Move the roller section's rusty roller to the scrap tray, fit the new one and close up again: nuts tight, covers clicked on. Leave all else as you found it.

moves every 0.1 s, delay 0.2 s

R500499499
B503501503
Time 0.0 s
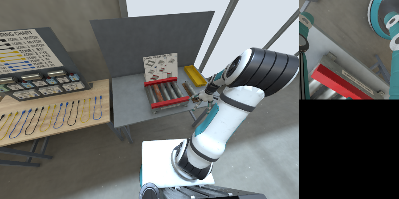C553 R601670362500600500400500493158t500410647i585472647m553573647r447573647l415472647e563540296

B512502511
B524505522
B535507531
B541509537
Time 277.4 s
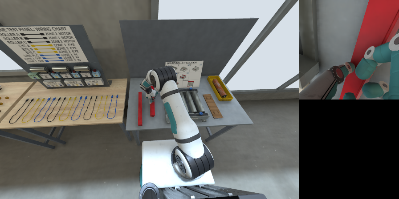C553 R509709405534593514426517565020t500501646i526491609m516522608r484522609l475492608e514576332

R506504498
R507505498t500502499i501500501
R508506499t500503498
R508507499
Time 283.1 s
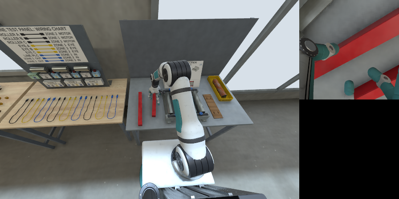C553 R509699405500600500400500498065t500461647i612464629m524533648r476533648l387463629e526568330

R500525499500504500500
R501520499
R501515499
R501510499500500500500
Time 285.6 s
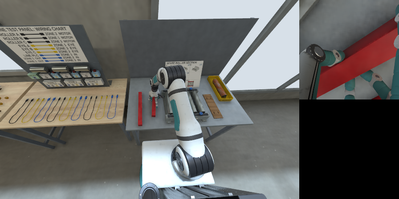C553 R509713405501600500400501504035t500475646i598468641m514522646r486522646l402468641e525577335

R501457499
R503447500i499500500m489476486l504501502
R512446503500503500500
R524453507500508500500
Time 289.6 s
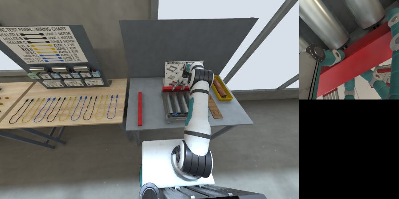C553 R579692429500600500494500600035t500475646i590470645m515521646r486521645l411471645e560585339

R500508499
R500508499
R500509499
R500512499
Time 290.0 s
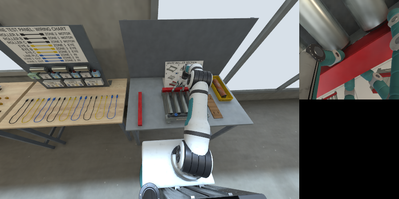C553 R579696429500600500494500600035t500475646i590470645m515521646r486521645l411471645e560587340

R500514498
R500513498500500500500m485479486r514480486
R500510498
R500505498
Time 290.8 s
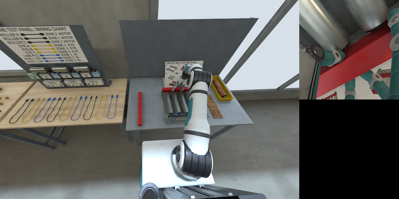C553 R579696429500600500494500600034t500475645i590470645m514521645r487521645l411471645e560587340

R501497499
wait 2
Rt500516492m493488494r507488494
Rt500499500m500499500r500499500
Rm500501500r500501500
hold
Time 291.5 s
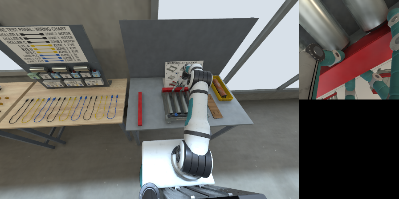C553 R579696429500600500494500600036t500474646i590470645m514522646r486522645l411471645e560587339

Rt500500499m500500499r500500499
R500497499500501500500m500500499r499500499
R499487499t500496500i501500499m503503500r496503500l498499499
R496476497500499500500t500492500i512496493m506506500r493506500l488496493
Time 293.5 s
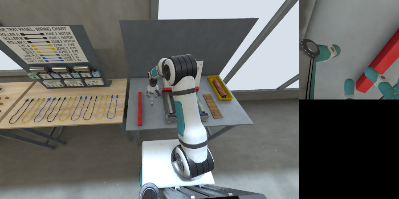C553 R498686393501600500404500528055t500464646i612464629m521529646r479529646l388463629e523557320

R451503477499479501500
R458508480500484501500
R470516486500491501500
R483522491
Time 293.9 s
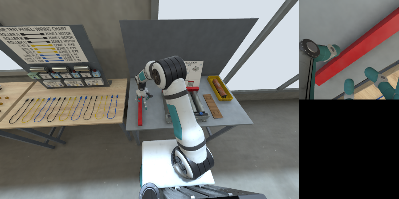C553 R477688384500600500400500496055t500464646i612464629m521529646r479529646l388463629e513557316

R493522496
R499518498500500500500
R501510499
hold
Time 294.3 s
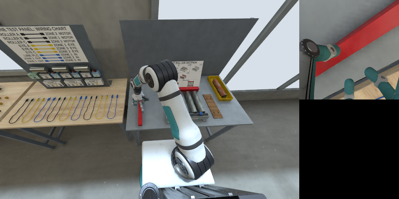C553 R472697382500600500400500493056t500464646i612464629m521529646r479529646l388463629e509562319

hold
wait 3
R502499500
hold
hold
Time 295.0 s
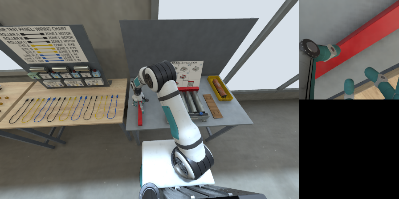C553 R472698382500600500400500493056t500464646i612464629m521529646r479529646l388463629e508563319

hold
R502511498t500498500m501502500r499502500
R502523498
R502527499t500498500
R501523499m501501500
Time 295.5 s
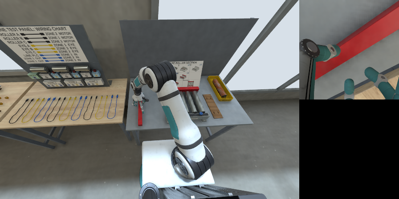C553 R472700382500600500400500493056t500464647i612464629m521529646r479530646l388463629e508564320

R501519499
R501514499
R501507499
hold
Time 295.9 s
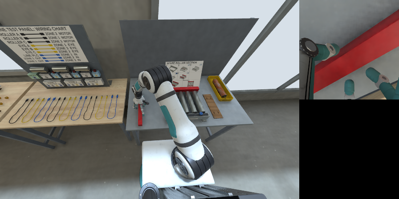C553 R473710382500600500400500493060t500462647i612464629m522531647r478531646l388463629e506570324

hold
Rt500502500i501500500m499499500r500499500
R501499499500501500500t500505500m497496500r502496500
Rt500508500m495493500r504494500
Rt500510500i499500501m494491500r506492500
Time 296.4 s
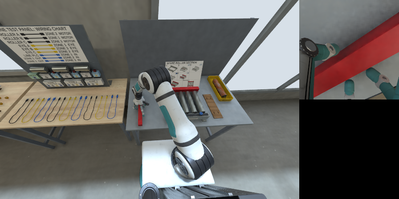C553 R472713382500600500400500494059t500463647i614463628m522531647r478531646l388463629e505572324

Rt500511500m493491500r507491500
Rt500505500m497496500r506492500
Rt500501499m499499499r500499500
Rt500513493i498501502m494490494r505492495l502501502
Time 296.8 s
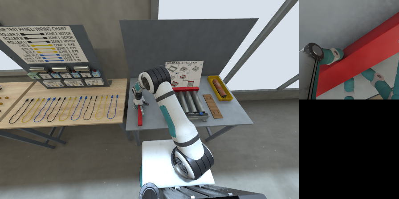C553 R473713382500600500400500494040t500473647i613463629m516523647r483523647l388463629e505572324

Rt500524486i496501504m488482489r511484489l504502504
Rt500531480i493502506m484477484r515478484l506502505
Rt500530481i493502506r514479486l506502505
Ri493502506m486477485l506502505
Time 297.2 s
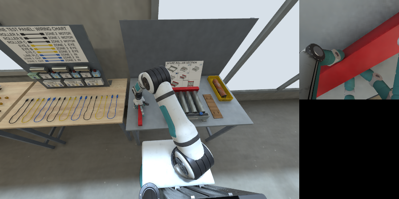C553 R473713382500600500400500494036t500474646i610464631m514521646r486522646l390464632e505572324

Ri495502503m487477486l506502505
Ri496501503l506502504
Ri497501502r512478487l506502504
R501496499i495502503l507502504
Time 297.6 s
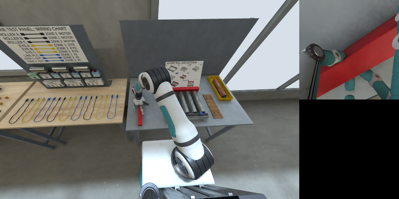C553 R473713382500600500400500494035t500475646i601467639m514521646r486522645l398467638e506572324

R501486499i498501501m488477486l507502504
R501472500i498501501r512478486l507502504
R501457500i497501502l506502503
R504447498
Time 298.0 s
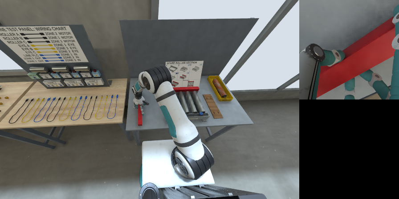C553 R473709381500600500400500494035t500475646i597469641m514521646r486521645l405469642e506570324

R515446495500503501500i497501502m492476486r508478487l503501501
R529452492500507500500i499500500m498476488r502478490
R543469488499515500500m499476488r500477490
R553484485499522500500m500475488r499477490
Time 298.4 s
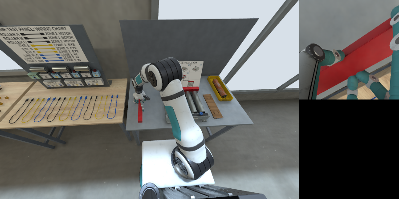C553 R479686380500600501400500499031t500474646i594470644m508521644r493521643l411471645e514554313

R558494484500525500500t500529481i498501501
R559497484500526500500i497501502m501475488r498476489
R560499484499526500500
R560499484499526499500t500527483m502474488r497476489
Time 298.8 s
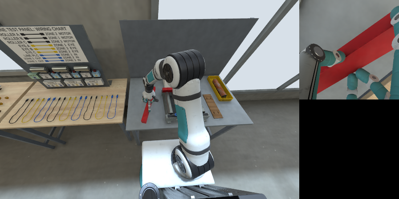C553 R502682374499600500406499534030t500476645i592470644m508521644r492521644l411471645e526546308

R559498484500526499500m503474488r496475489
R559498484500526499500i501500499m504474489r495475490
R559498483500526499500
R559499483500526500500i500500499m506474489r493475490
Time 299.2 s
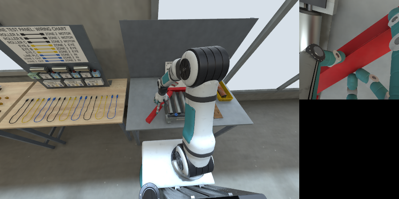C553 R527682368499600500426499567030t500476645i591470645m508521645r492521644l411471645e537541303

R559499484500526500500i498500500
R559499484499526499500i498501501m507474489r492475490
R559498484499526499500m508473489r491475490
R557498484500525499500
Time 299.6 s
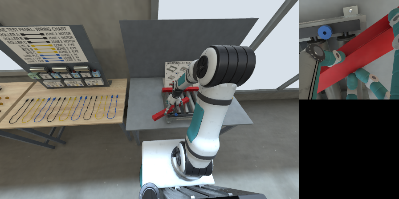C553 R551682362499600500457499590029t500476645i590471645m508520645r492521644l411471645e546539299

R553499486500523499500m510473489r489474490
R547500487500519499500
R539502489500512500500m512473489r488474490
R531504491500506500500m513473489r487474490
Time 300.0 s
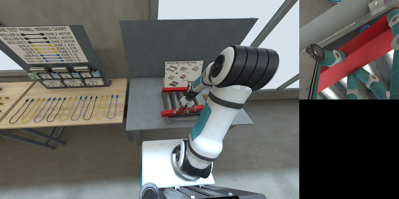C553 R571682356499600500486500599029t500476645i589471645m508520645r492521644l411471645e553538297

R521507495
R511509497m514473489r486473489
R504506498
hold
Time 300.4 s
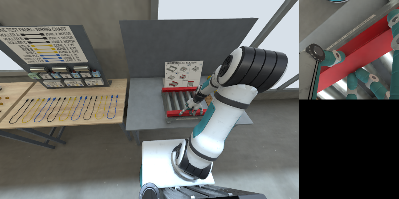C553 R583685354499600500495500600029t500476645i589471645m508520645r492521644l411471645e559540298

hold
R500508502499499499500
R500513505
R500517504m491480488r507482489
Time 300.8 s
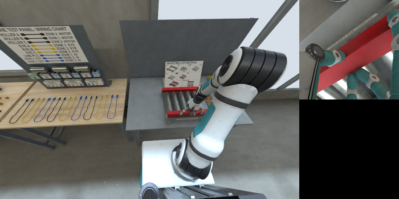C553 R584685354500600501494499600029t500474645i589471645m509519644r492519643l411471645e560540299

R500522503
R500526503
R500527504
R500513502m493478487r507479488
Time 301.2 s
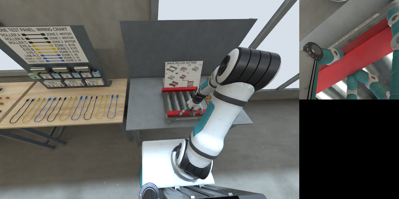C553 R584689356500600500494500600029t500473645i590470645m506519643r493519642l411470645e561542302

R500509500t500531481m494481490r505482491
R500513501
R500515501
R500518502
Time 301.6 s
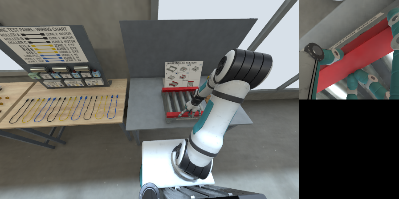C553 R584694356500600501494499600028t500472646i590470645m506518642r494519642l411470645e563545307

R500520502
R500518503
R500516502
R500512502
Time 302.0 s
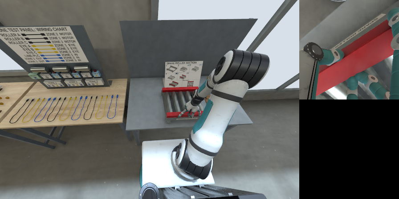C553 R584695356500600500494501600029t500473645i590470645m506519642r494519642l411470644e563546308

R500508502
R500504502
R500502502
R500502502
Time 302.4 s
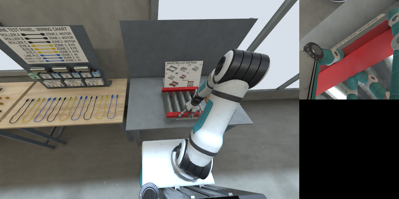C553 R584695355500600499494501600029t500473645i590470645m506519642r494519642l411470644e563546308

hold
hold
R500500500500500500500
hold
hold
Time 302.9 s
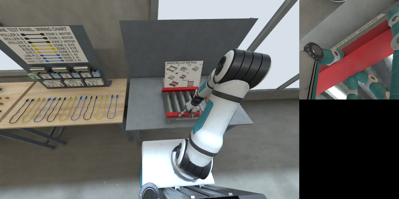C553 R583695355500600499494501600029t500473645i590470645m506519643r494519642l411470645e563545306

hold
R500499500
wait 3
R500499499
Rm495480490r504481491
Rm495480489r505481490
Rr505481489
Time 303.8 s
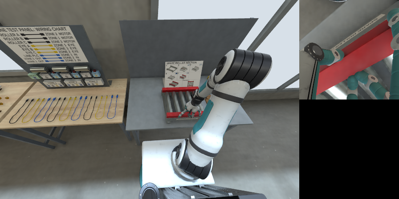C553 R583695354500600499494501600029t500473646i589470645m506520643r494520642l411470645e563545306

R500500500t500525486m494485491r505486492
R500501501t500510496i500501500m499493497r501494497
R500503503t500499500i500501500m502500500r498500500l500501500
Ri501500500l500501500
Ri500501500m502501500r498501500l500501500
R500502501501500500500t500501499m501501500r499501500l500501500
R500500501t500499500i501501500m503503501r497503501l499501500
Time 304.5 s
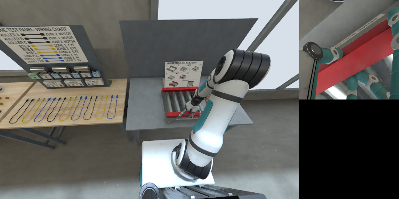C553 R583695355500600499494501600033t500470646i590469645m507520643r492520642l411469644e563546307

R501491501t500494500i506500497m507507502r493506502l495500498
R501480501t500489500i512498493m512510503r489509503l487498494
R500467501t500487500i516497490m513511503r487511503l479496487
R499460499t500488500i515496489m512511502r489511502l485497489
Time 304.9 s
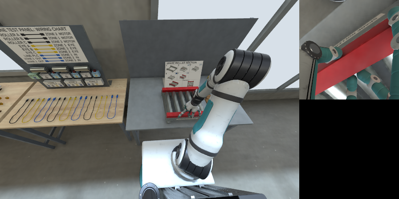C553 R583693355500600500494500600043t500466646i593468643m512525644r487524644l408468643e562544304

R500460499t500490500i511497492m510510501r490511501l491497492
R501465500i507498494m507508500r493508501
R501472501m505505500
R501478502i501499499
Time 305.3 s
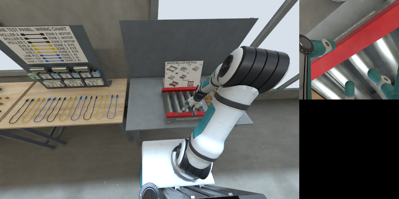C553 R583679355500600500494500600074t500452646i609465632m525536647r475536646l392465634e558538295

R501487501i502499498r499501500
Ri504499496l496499496
Ri501499498
hold
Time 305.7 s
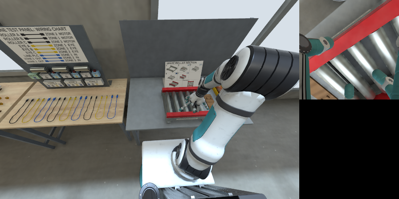C553 R584670356500600500494500600084t500449646i612464630m529541647r471540647l391464633e556535289

hold
Ri501500500
hold
R500500499
